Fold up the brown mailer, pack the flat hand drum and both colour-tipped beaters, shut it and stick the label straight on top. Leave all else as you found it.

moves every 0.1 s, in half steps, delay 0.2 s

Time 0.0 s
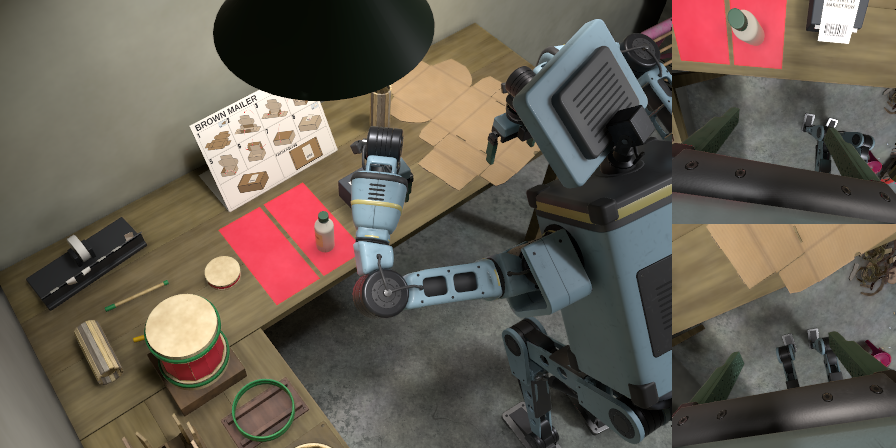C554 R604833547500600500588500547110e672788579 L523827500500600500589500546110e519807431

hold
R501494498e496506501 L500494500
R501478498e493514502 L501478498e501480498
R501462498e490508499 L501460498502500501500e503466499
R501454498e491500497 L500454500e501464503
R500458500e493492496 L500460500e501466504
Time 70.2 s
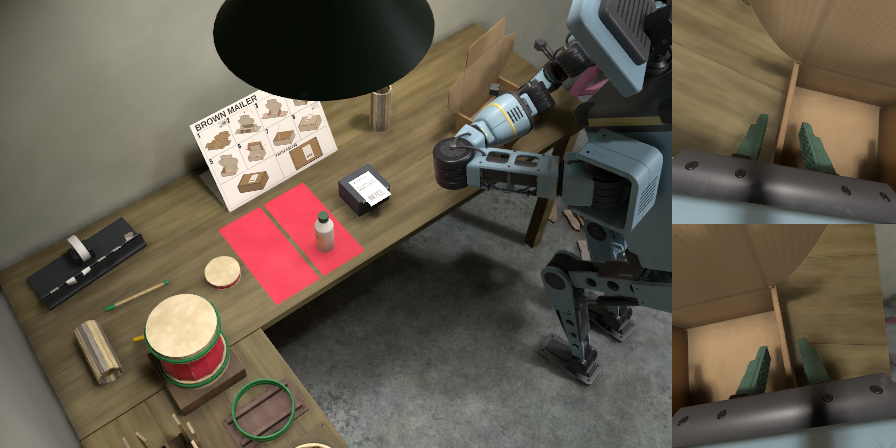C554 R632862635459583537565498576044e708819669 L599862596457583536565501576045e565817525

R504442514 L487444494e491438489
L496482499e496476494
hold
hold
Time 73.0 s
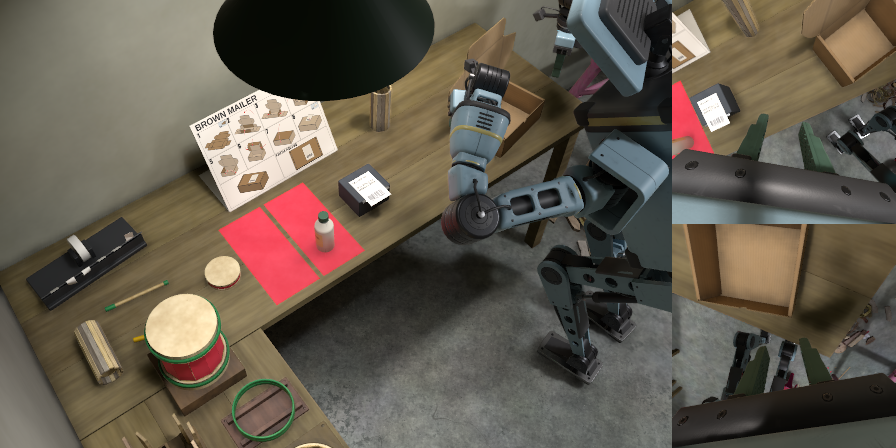C554 R647837624494598483534518592040e712807672 L573818556487593533599515498040e565795468

B502509504
B502512505
B502515506
B503518508
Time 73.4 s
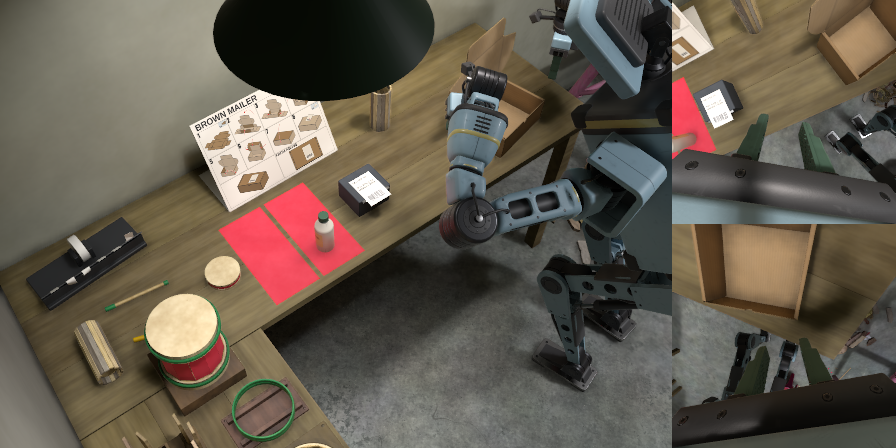C554 R644837622494598483533518593040e709807670 L570818553486593533599515499040e564795465

B504521509
B504523510
B504526511
B504528513
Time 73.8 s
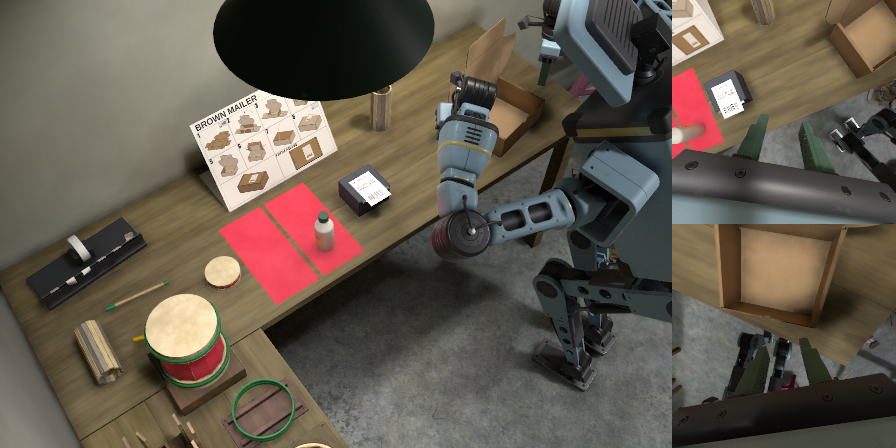C554 R635837615494598483531518593040e699807666 L563818545485593533599515501040e559795457

B505530514
B505532514
B505534514
B505535515
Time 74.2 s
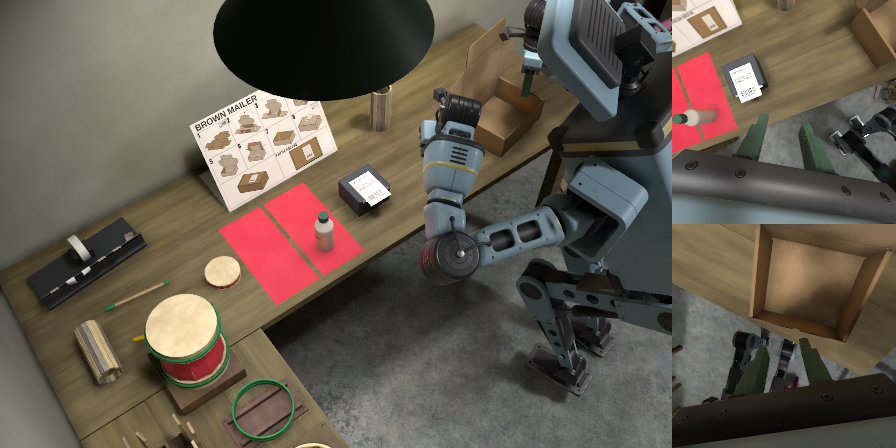C554 R621837604495598482527518595040e684807658 L552818531484593532599515505040e552795444

B506536516
B506537517
B506538517
B506538517
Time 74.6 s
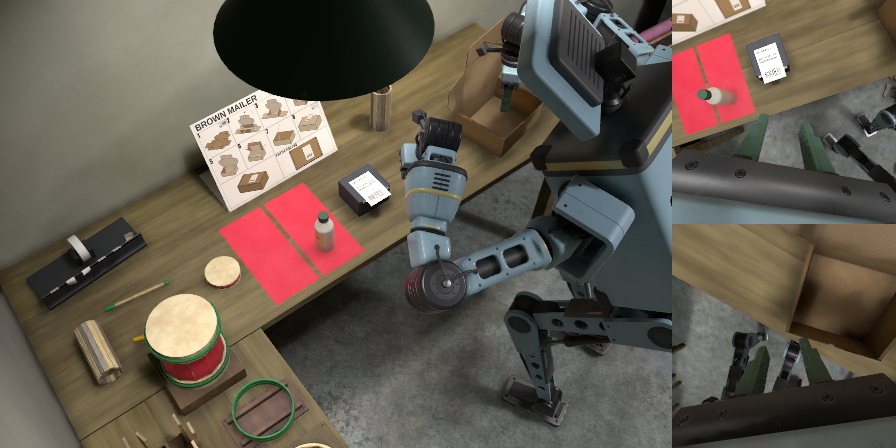C554 R605837591496598482522518596040e666807647 L540818514483593531598515510040e544795427

B506539517
B506539517
B506539517
B506539517
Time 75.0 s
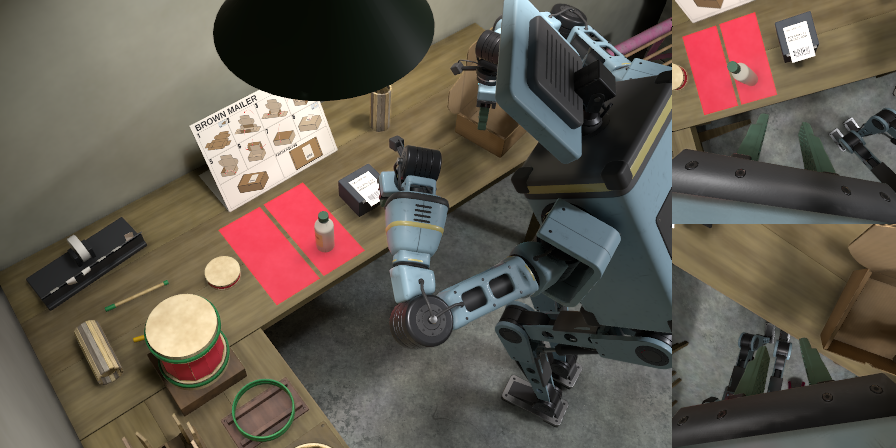C554 R589837575497598482517518597040e646807634 L527818495481593531598515515040e536795409

B506537517
L500500500 B506537517
B505535516
B505534515
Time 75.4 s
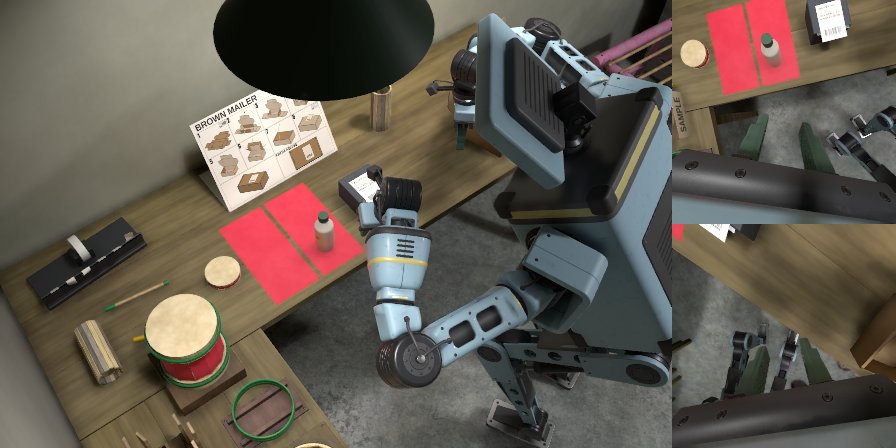C554 R573837558498598482512518598040e627807620 L516818475479593530597515520040e529795389

B505532514
B505530513
B505528512
B504526512
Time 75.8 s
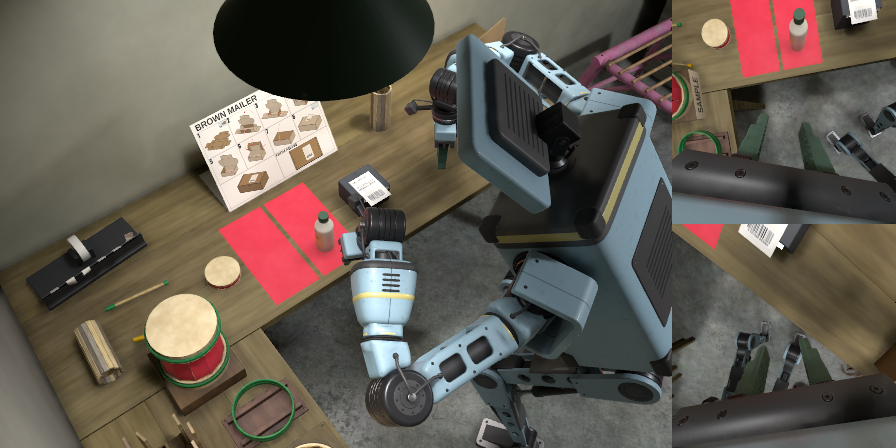C554 R560837543499598482508518598040e611807607 L506818457478593529596515525040e524795372

B504524511
B503521509
B503518508
B503515507
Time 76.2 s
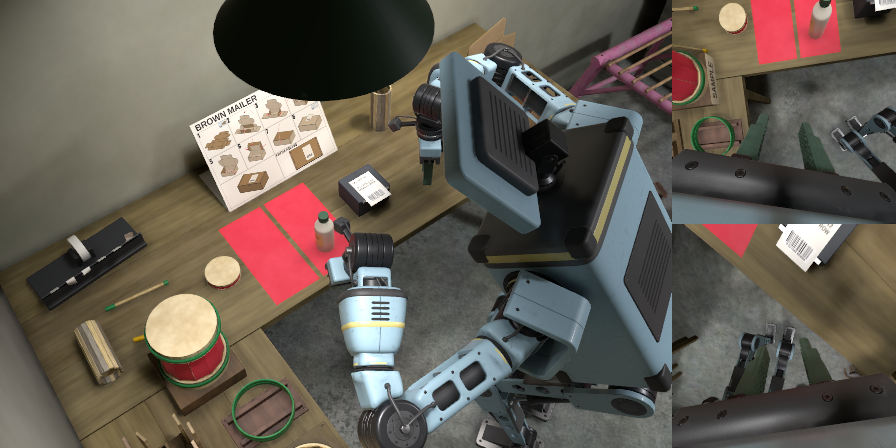C554 R551837531499598482504518598040e599807597 L500818443477593528595515528040e521795358

B502513506
B501510504
B501507502
B501503501
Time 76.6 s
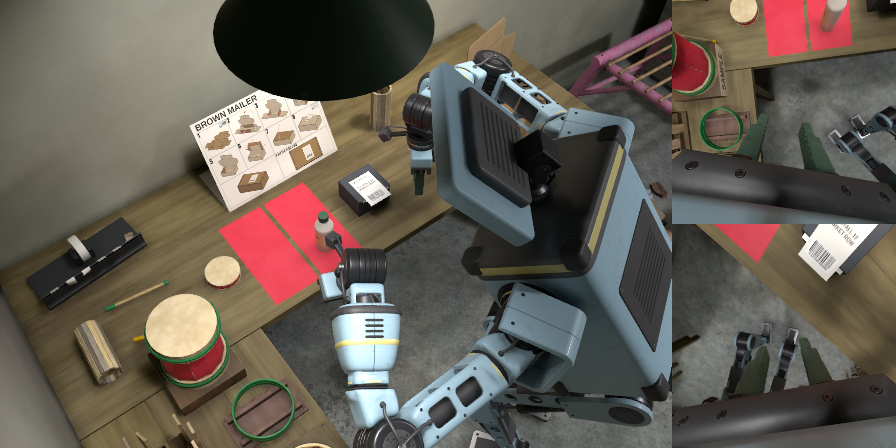C554 R545837524500598482502518598040e592807590 L497818435477593527594515530040e519795350

B503501502
B508503505
B517507510
B527511514
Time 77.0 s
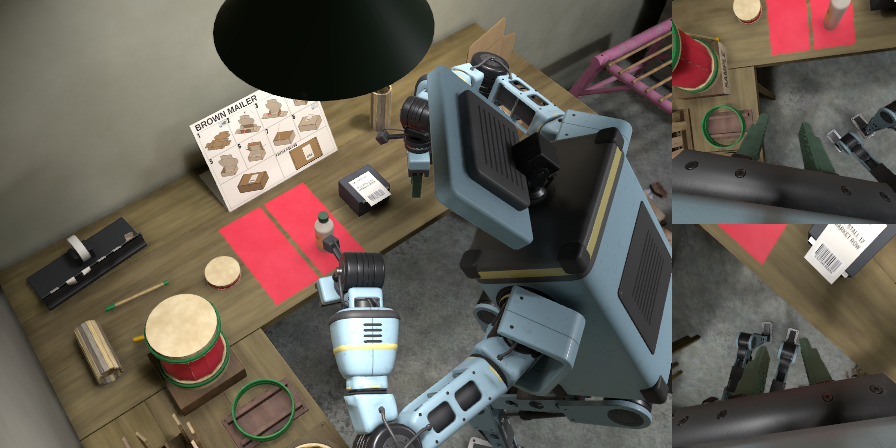C554 R544837522500598482502518598040e589807588 L496818434476593527594515530040e518795348

L496504501500500500500 B537515519
B544518523
B550520527
B554522530
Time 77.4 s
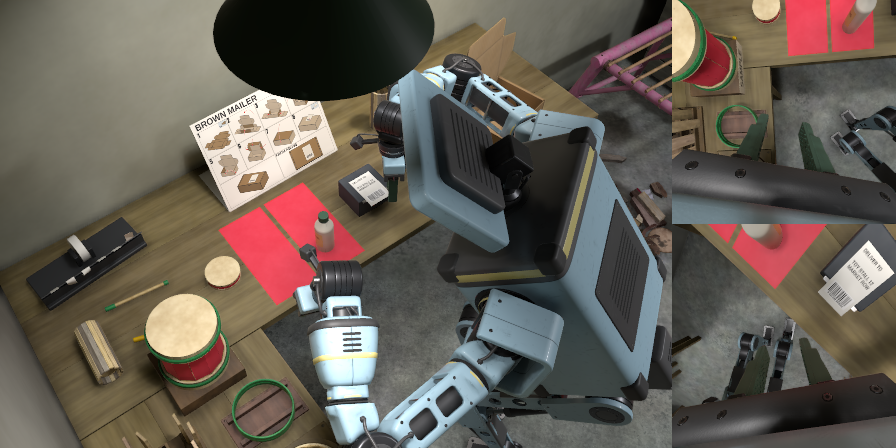C554 R526837519500598482497518598040e572807587 L483818428475593526592516535040e511795344

L498500499 B558524532
B561525533
B562526533
B561526533
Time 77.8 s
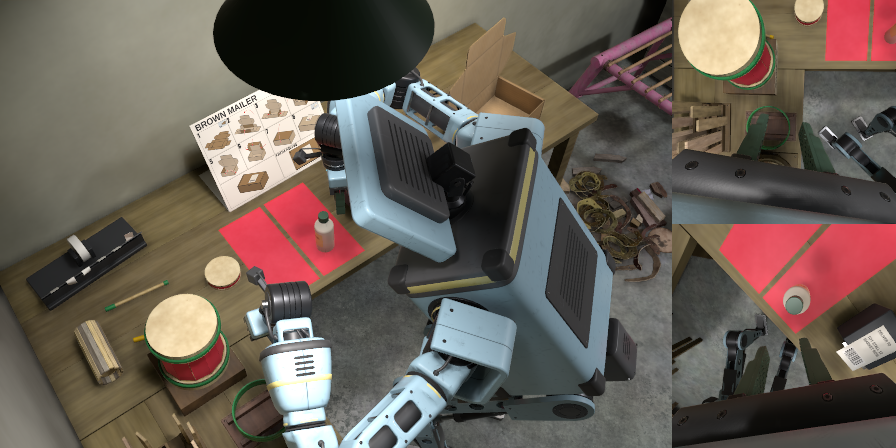C554 R494837509502598482488518598040e534807582 L459818415472593523589515543040e495795334

B559525532
B556523531
B552521528
B546518525
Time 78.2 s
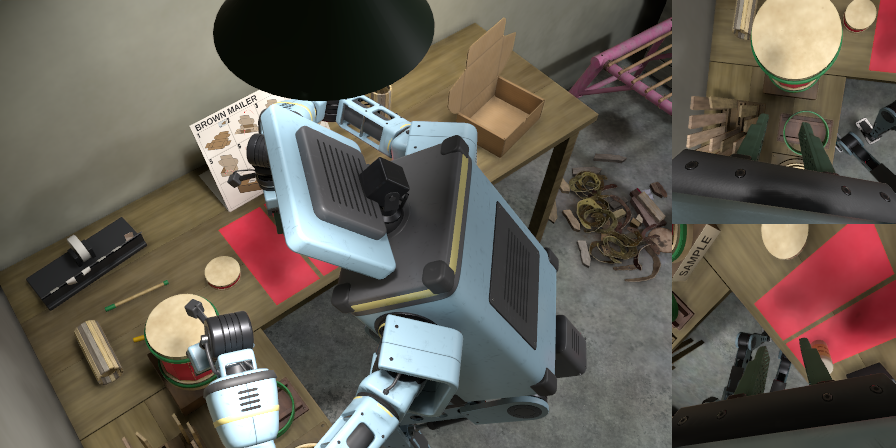C554 R459837496504598482478518596040e492807572 L434818398470593521584515552040e478795322

B539516521
B531512517
B521509512
L504498501 B512505507
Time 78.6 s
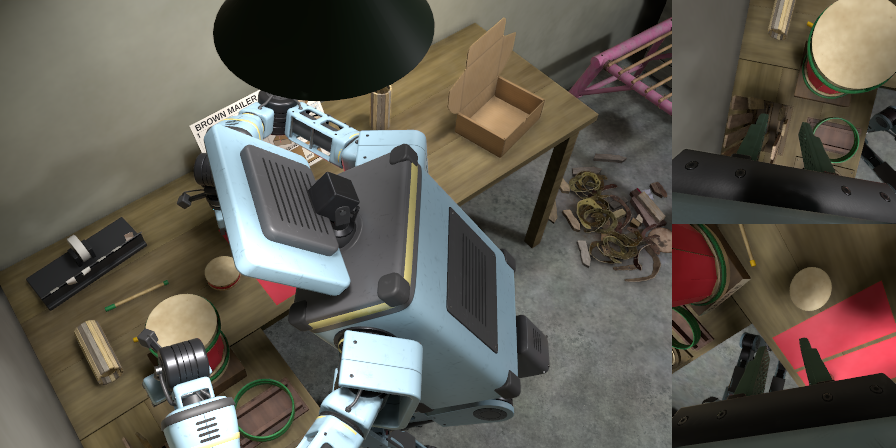C554 R435837484506598483471518594040e460807562 L417818385469593518580515558040e466795311

hold
hold
R467516485 B500500500
R430534463
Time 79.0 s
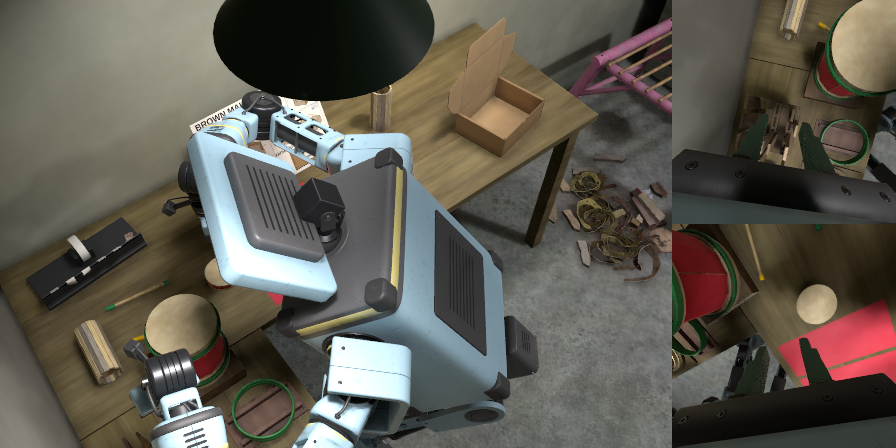C554 R430837481506598483469518593040e451807558 L414818381469593518579515560040e463795307

R414544454
R416542456
R419540459501498503500
R419540459
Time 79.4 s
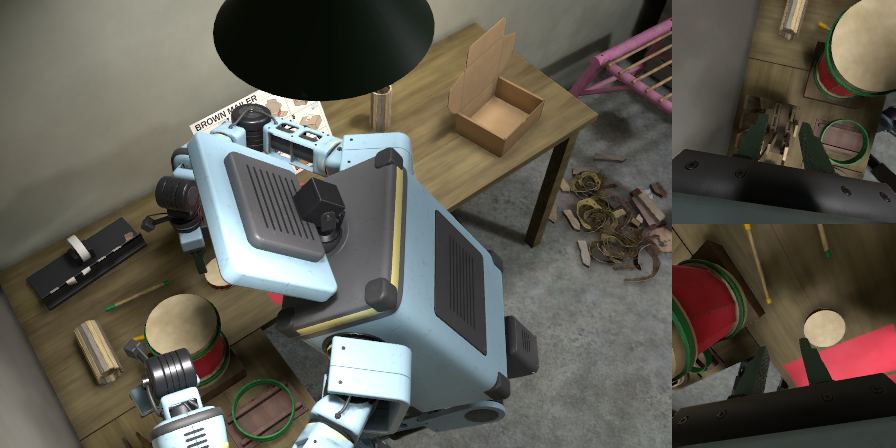C554 R415844473506598483469518593040e446810550 L414818381469593518579515560040e463795307

R418542457
R423538461e475502437
R452524475
hold
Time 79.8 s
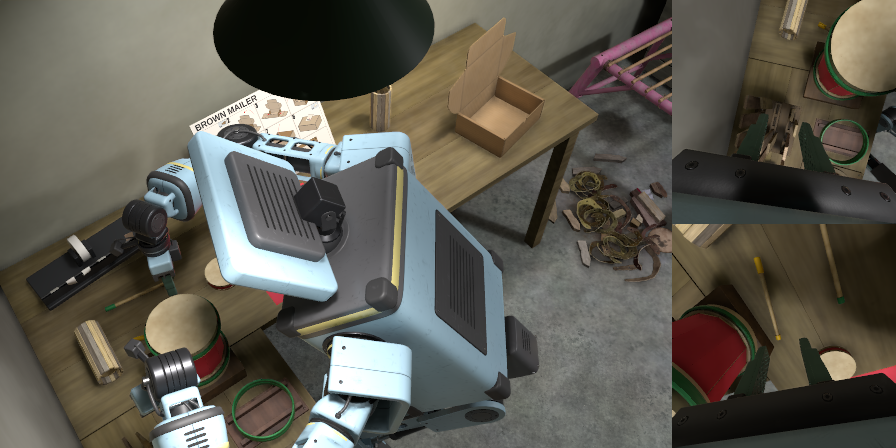C554 R398853465506598483468518593040e439813536 L414818381469593518579515560040e463795307

hold
hold
hold
hold
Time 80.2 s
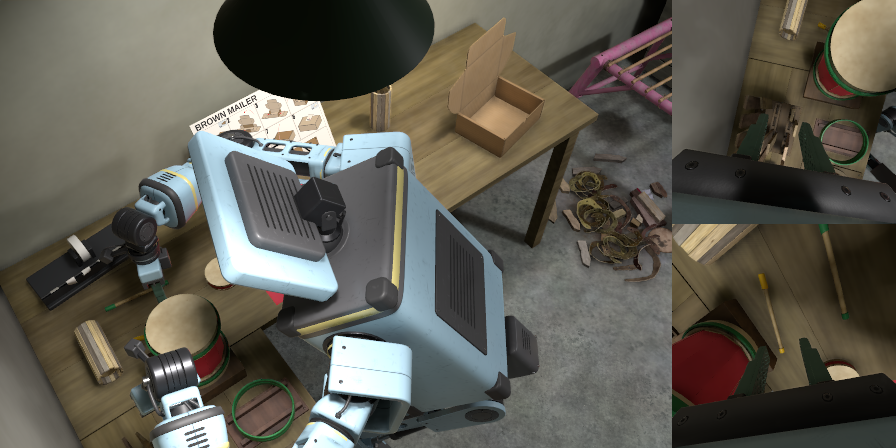C554 R394855463506598483468518593040e437813531 L414818381468593518579515560040e463795307

R470528477
R443558455500500500497
R447578446
R464580452499500502497
R481572464499500502496
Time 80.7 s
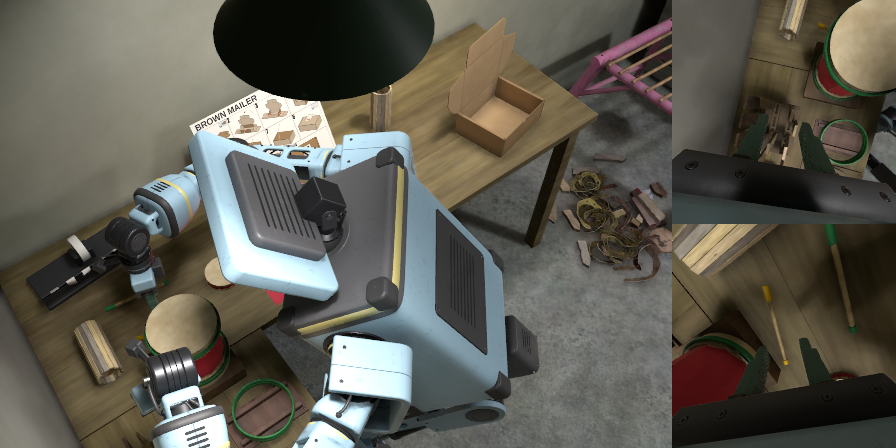C554 R388861458506598483468518593039e435815523 L414818381468593518579515560040e463795307

R491558476
R498546487
R501536492
R501520498
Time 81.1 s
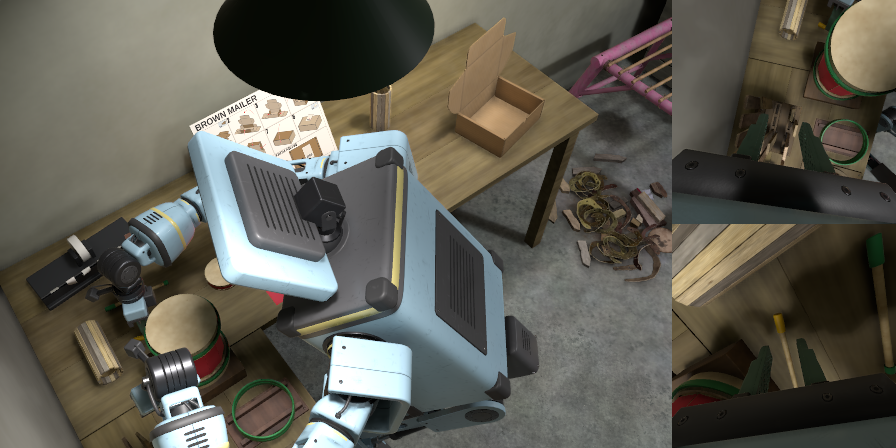C554 R382876450506598483468518593033e434822511 L414818381469593518579515560040e463795307

R501506498
hold
R500500500500500500497
R500500500500500500497
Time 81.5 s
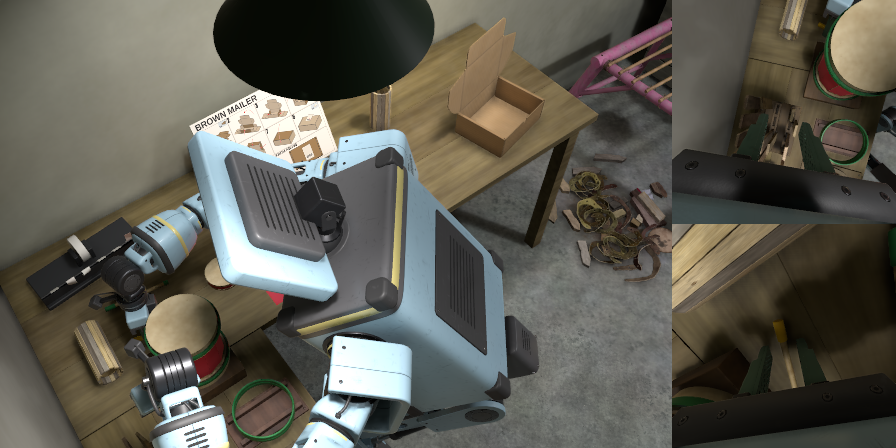C554 R382881449506598483468518593033e435824510 L414818381468593518579515560040e463795307

R500500500500500500497
hold
R500500500500500500497
hold
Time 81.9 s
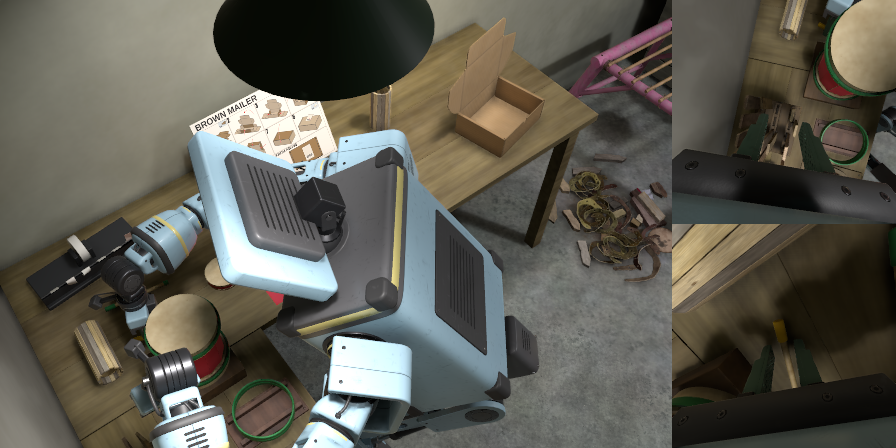C554 R382881449506598483468518593027e435824510 L414818381469593518579515560040e463795307

R500500500500500500497
hold
R500500500500500500497
hold
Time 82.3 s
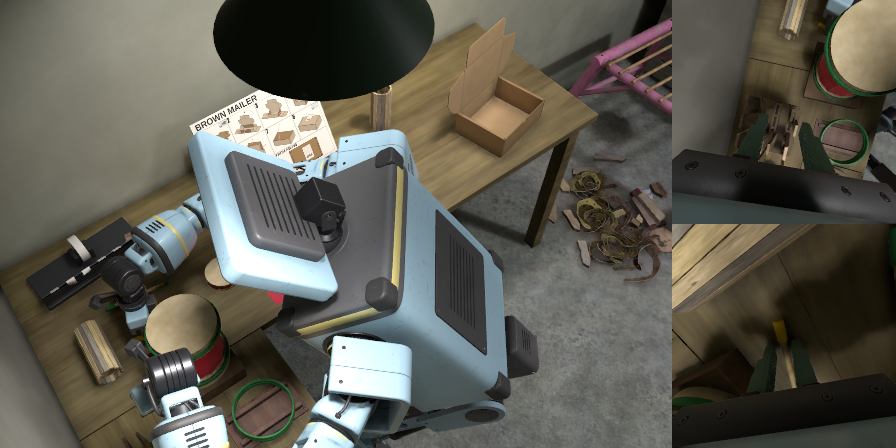C554 R382881449506598483468518593021e435824510 L414818381469593518579515560040e463795307

R500500500500500500497
hold
R500500500500500500497
hold
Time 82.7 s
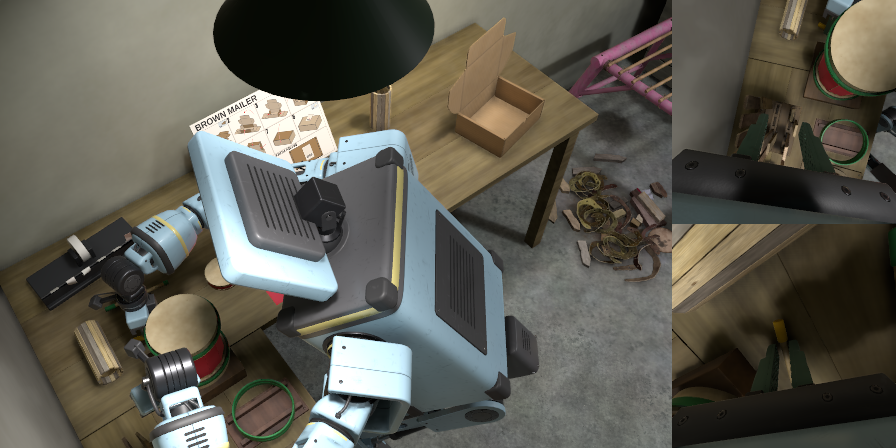C554 R382881449506598483468518593015e435824510 L414818381469593518579515560040e463795307

R500500500500500500497
hold
R500500500500500500497
hold
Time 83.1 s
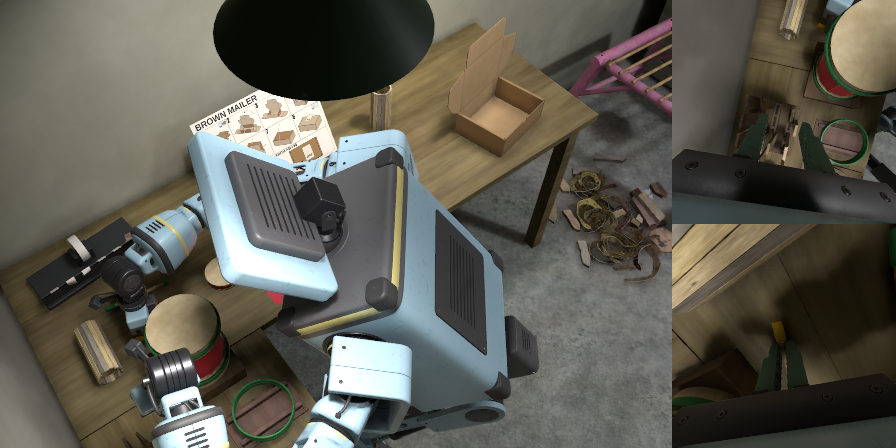C554 R382881449506598483468518593008e435824510 L414818381468593518579515560040e463795307

hold
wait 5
R500476506e495482509
R500450513e494470519
R500432525e494466530
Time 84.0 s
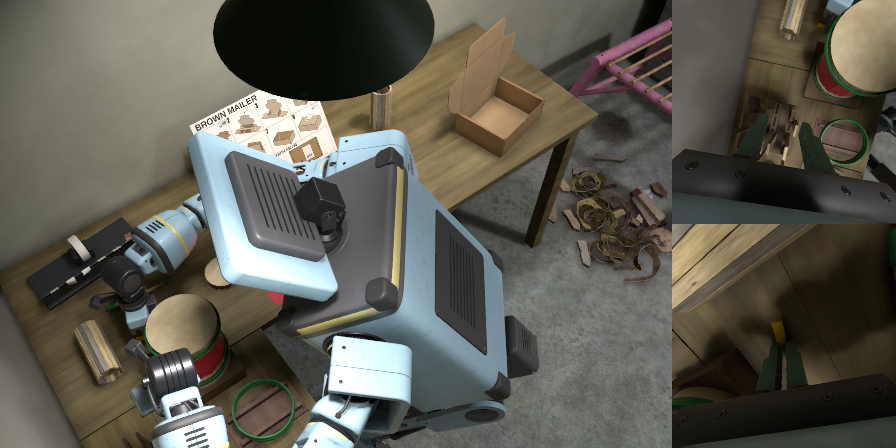C554 R382881449506598483468518593007e435824510 L414818381468593518579515560040e463795307

R504426537500498500500
R519430544502490501500
R536442544502480501500
R552458541502472501500
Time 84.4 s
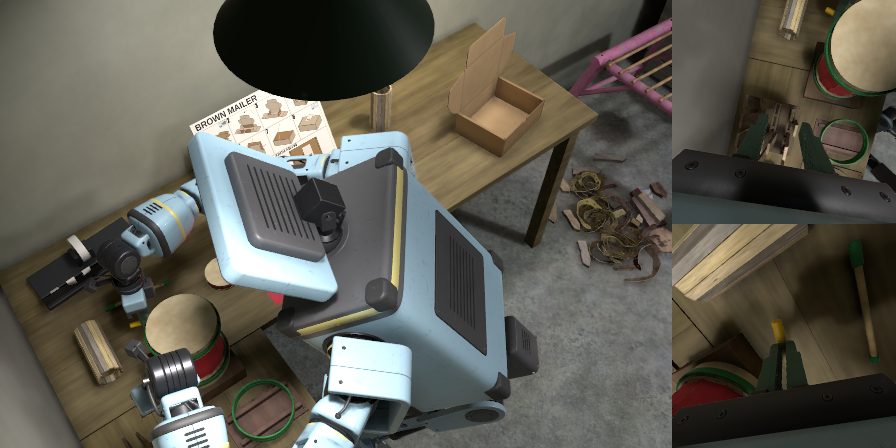C554 R383868454505598483468517593007e434817517 L414818381469593518579515560040e463795307

R560466540502468501500
R564468541502464501500
R564470541502464501500e518484557
R565470539502464501500
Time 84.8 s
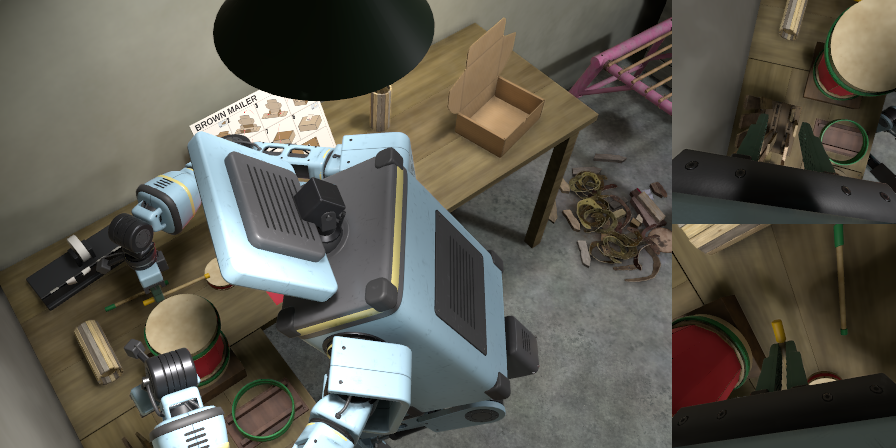C554 R393857463507599486450516585007e436814530 L414818381469593518579515560040e463795307

R565470539502464501500
R565468539502464501500
R564468541502464501500
R562468540504464501500e526466549
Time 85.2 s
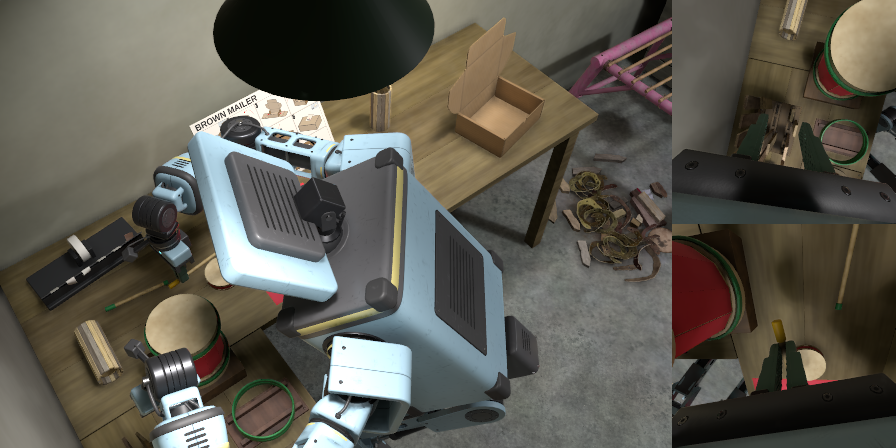C554 R408850472508599489429513569007e441811542 L414818381469593518579515560040e463795307

R564470541504464501500e528458548
R565468539502466501500e529470544
R565468539502466501500e532466543
R562470540502464501500e533460539
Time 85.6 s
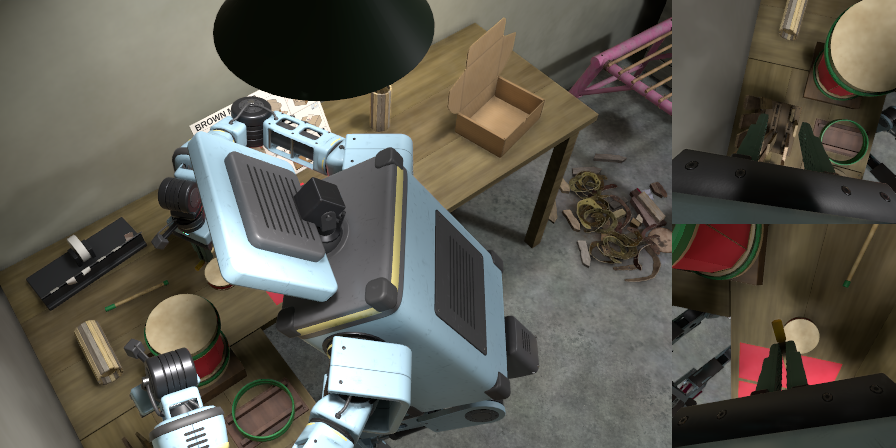C554 R422843481508599494412510547007e447805552 L414818381468593518579515560040e463795307

R559470537502466501500e532470536
R536482523502480501500
R512494508501494498500
R500500500
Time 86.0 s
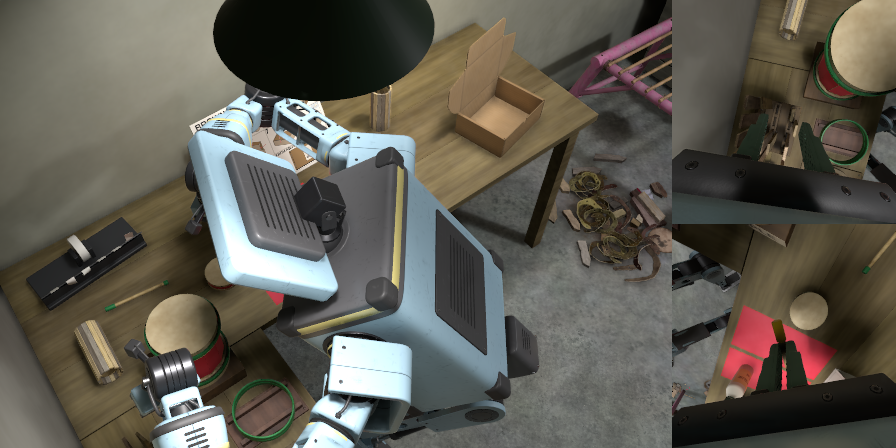C554 R436837489508600498403508523007e454798562 L414818381469593518579515560040e463795307

hold
hold
B499499496
B498497488
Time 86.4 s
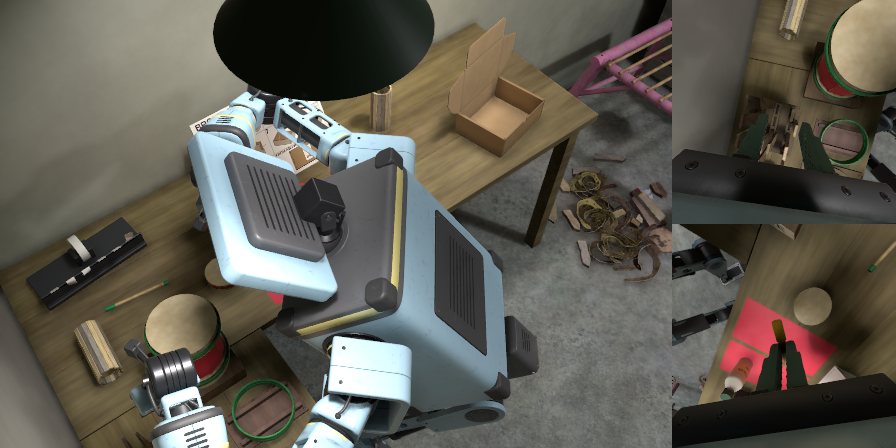C554 R437836490508600498402509520007e455798562 L414818381469593518579515560040e463795307

R500500500 B496495478
B494493469
B492492462
B491490454
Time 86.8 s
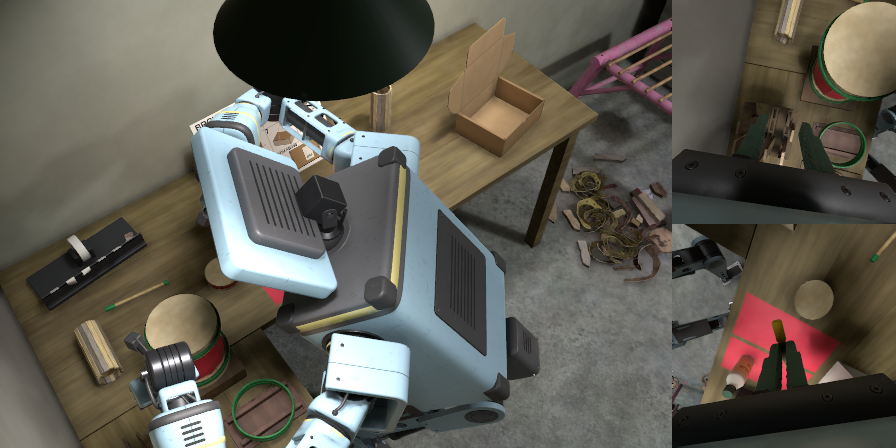C554 R440836494509600498403509524007e460798566 L413818386469593519581515557040e459795311

B490488447
B488487440
B487486435
B486485430
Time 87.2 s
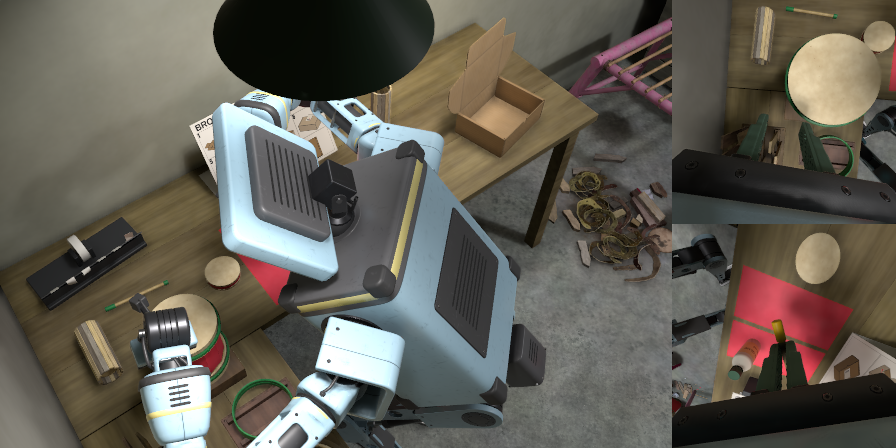C554 R453836510508600497407509537007e482798578 L411818407472593523588515545040e447795326

B485484426
B484484422
B484484421
B484483420
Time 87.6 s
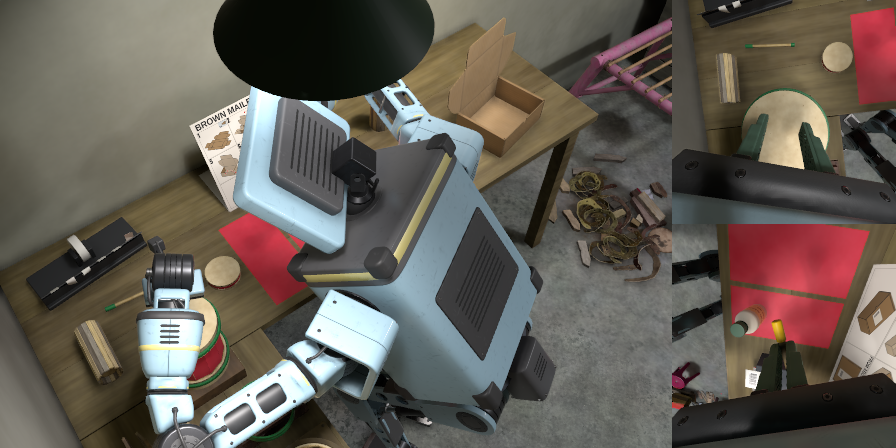C554 R476836531507600495417509556007e520798592 L413818439478593528596515525040e431795352

B484483420
B484483421
B485483422
B485484424
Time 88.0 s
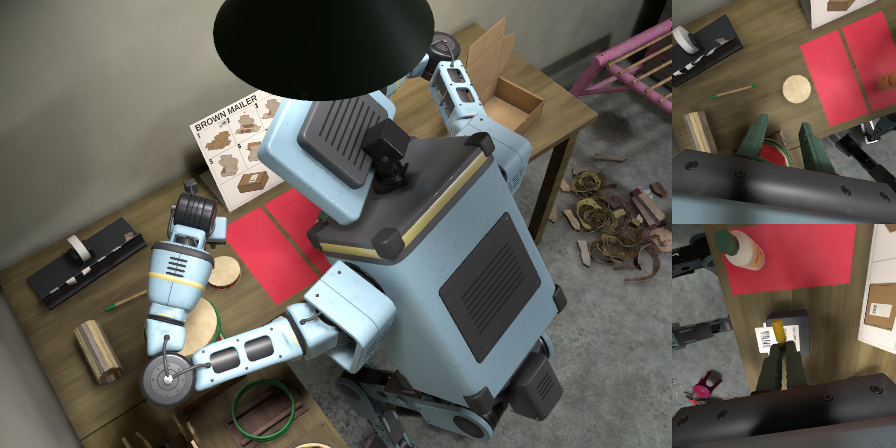C554 R508836549506600493433509574007e565798596 L425818475485593533599515501040e421795386

B486485429
B487486433
B488487439
B489488446
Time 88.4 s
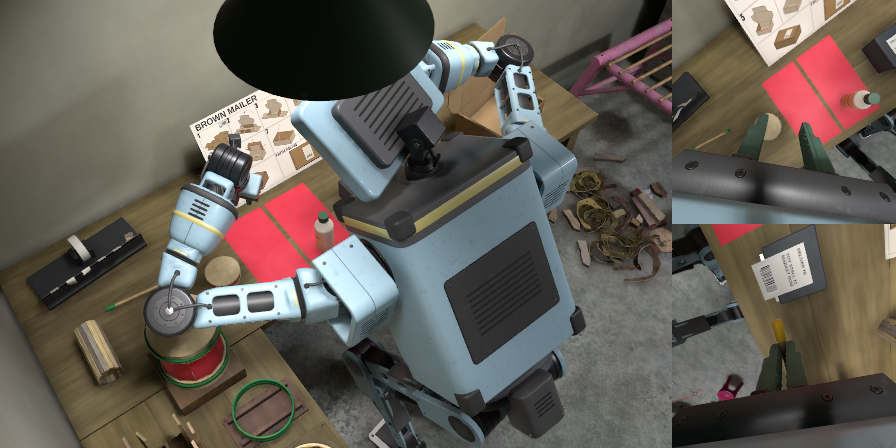C554 R542836557504600492452509588007e608798591 L443818505493593535596515478040e419795420

B491490453
B492491459
B494493468
B495495477
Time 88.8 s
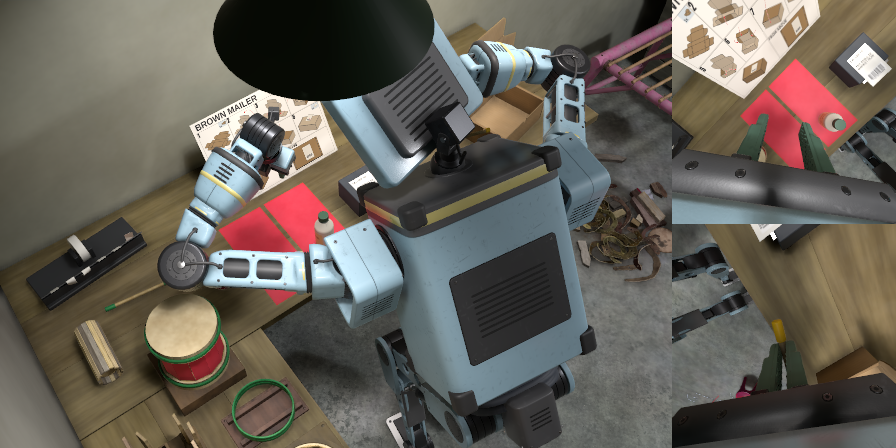C554 R567836559502600492468509594007e638798580 L461818524499593536591515462040e422795444

B497497485
hold
hold
hold
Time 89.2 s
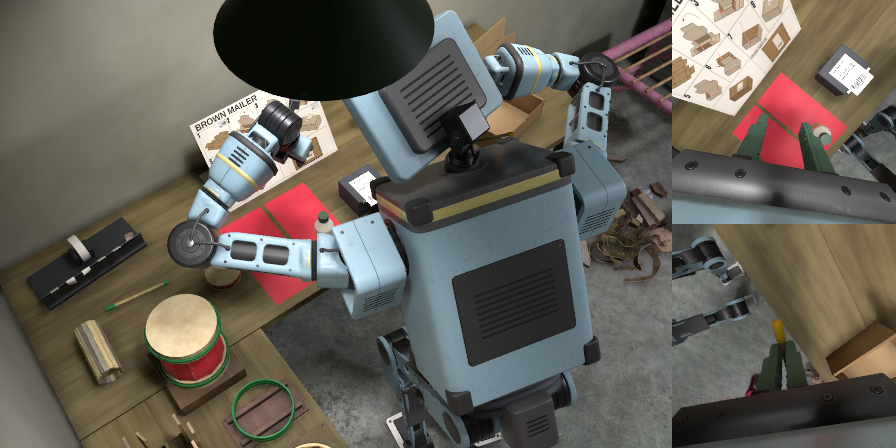C554 R579836557502600491475509597007e651798574 L470818531502593536588515455040e425795454

hold
hold
hold
hold
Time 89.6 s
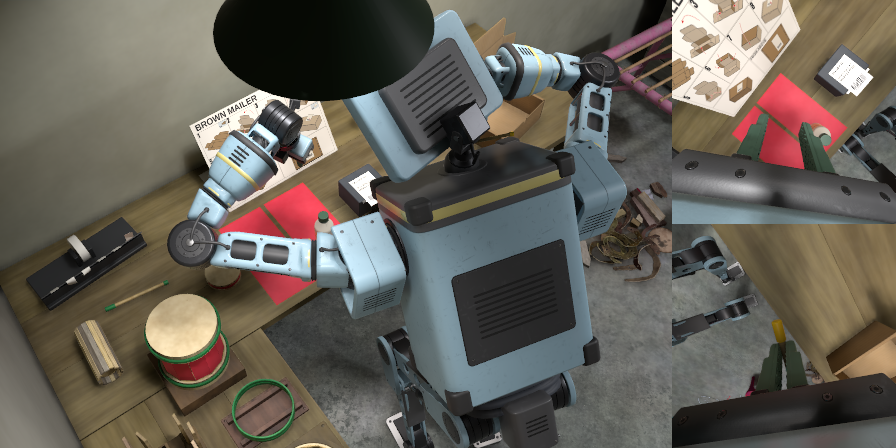C554 R579836558502600491476509597007e651798574 L470818531502593536588515455040e425795454

R526512536500486500500
R551526573500474500500
R564532585500470500500
R562532585500468500500
R560530584500468500500
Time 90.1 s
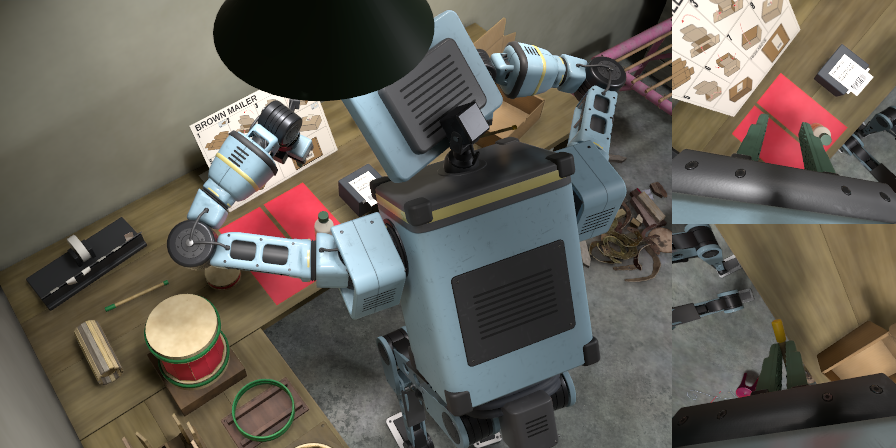C554 R584839565503600492466509594007e657801572 L470818531502593536588515455040e425795454

R560530584500468500500e539508479
R562530585502468501500e534504480
R562530585502468501500e527508484
R560532584500468500500e516508491
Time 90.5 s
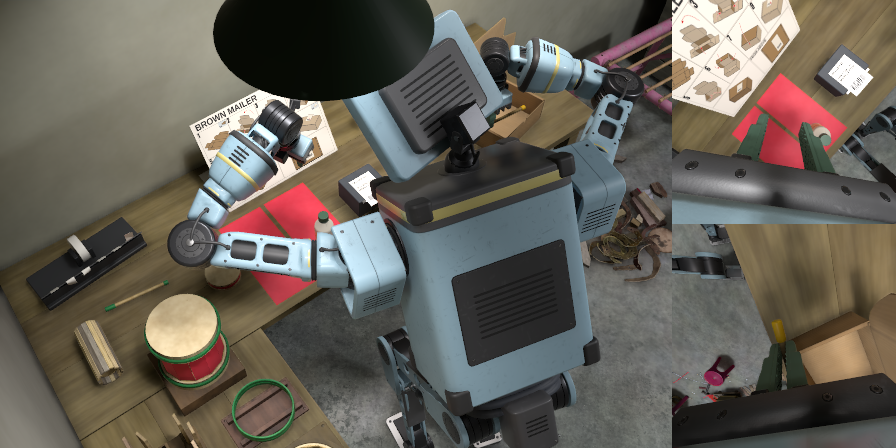C554 R598845583505600492445509583007e667805567 L470818531502593536588515455040e425795454

R554530578500470500500
R534516550502480501500
R511504517
hold
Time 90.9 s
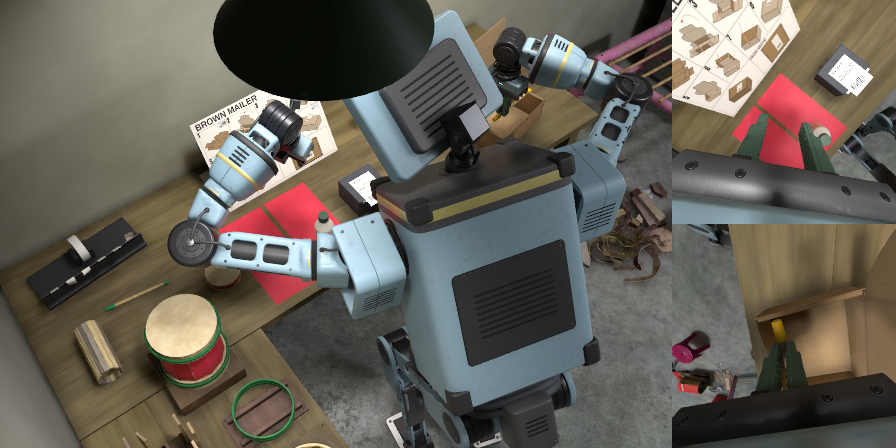C554 R611852601506600493427509568007e671806564 L470818531502593536588515455040e425795454

hold
R500500500
hold
R508518496
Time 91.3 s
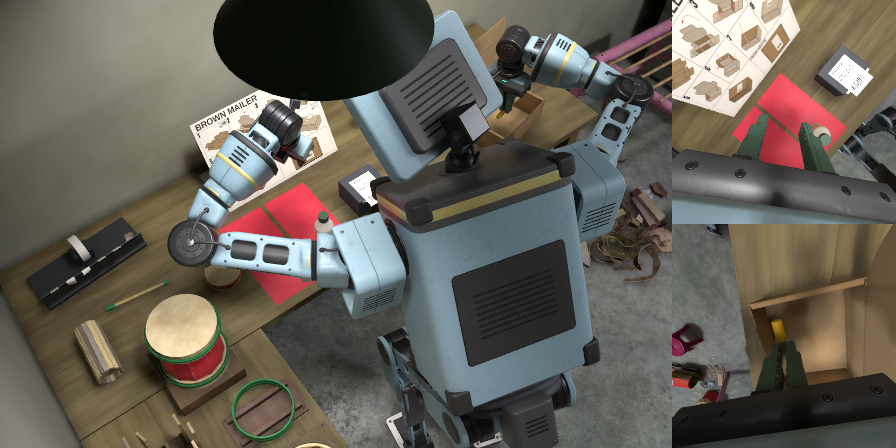C554 R612853603506600494425509565007e671806564 L470818531502593536588515455040e425795454

R519552488
R524580485500502500500
R517592489
R506584496
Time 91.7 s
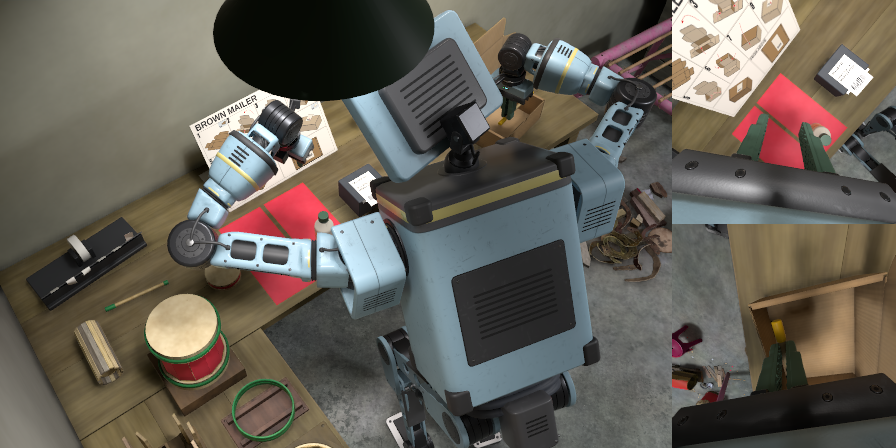C554 R615860602506600494425509566007e674808562 L470818531502593536588515455040e425795454

R501560498
R500542500e498510499
R500532500e497504501
R500522500500500500511
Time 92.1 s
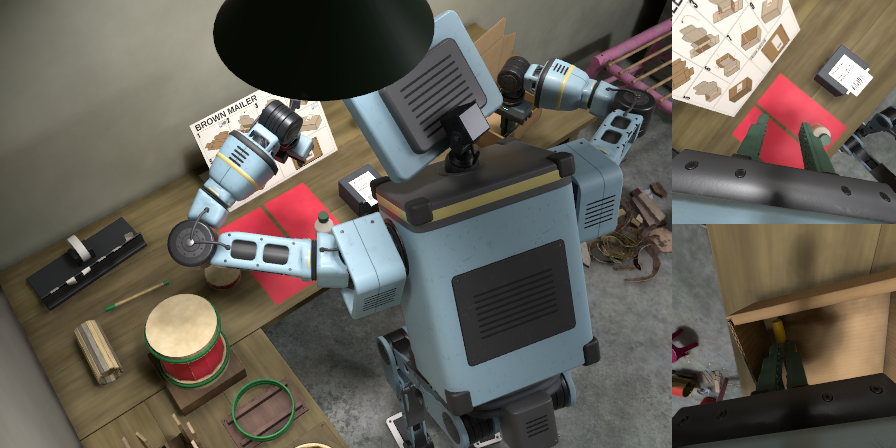C554 R617876601506600494425509566007e675814561 L470818531502593536588515455040e425795454

R500510500
hold
hold
hold
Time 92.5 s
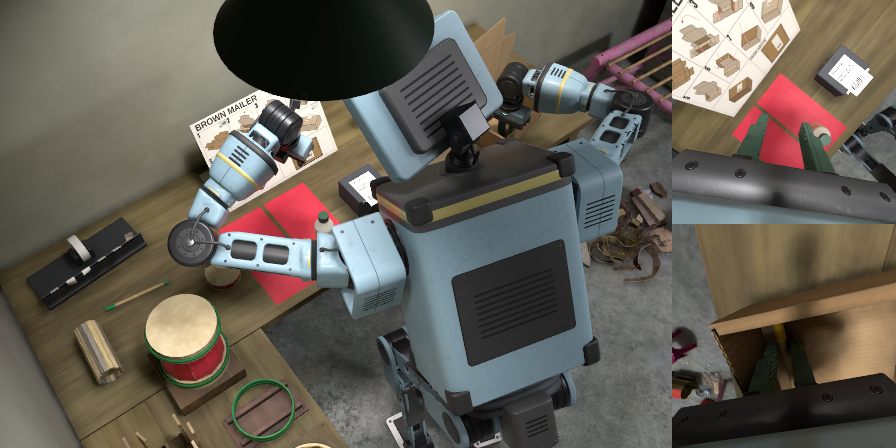C554 R617880601506600494425509566018e675815561 L470818531502593536588515455040e425795454

hold
hold
R500478500 L487510502494514504500
R500452500 L474522502490528509500
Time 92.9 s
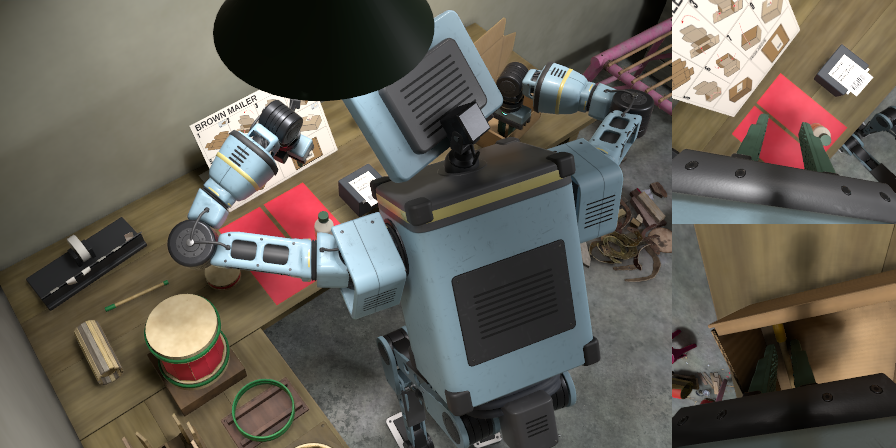C554 R617880601506600494425509566018e675815561 L470818531502593536588515455040e425795454

R500426500 L468526502490534509500
R499412497500500500540 L468526502490534511500
R492412493500502500540 L468526502488534511500
R479422488499506502540e490472509 L467524504489534509500
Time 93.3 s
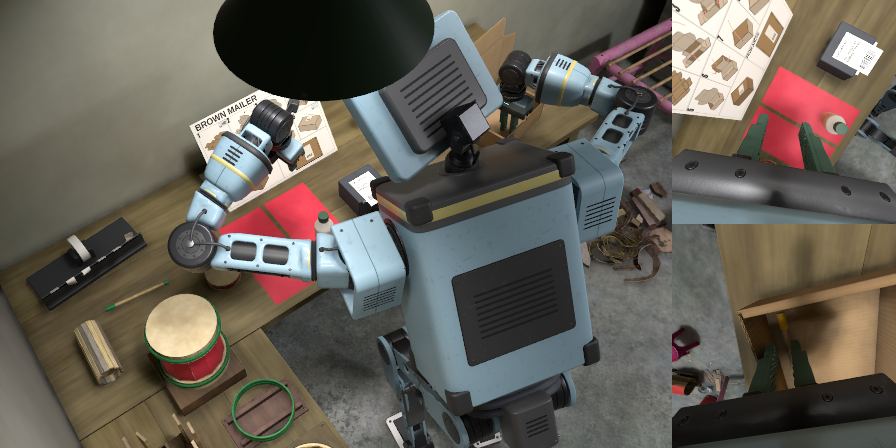C554 R617868601506600494425508566019e675812561 L465822532503595530576517437040e425797454

R450446472501516504540e485480512 L467524504489532509500
R426470458502524507540e475494517 L468526502489534509500
R416484450501528509540e468502521 L470526502489534507500
R414488449501530509527e465500522 L469524504489534507500
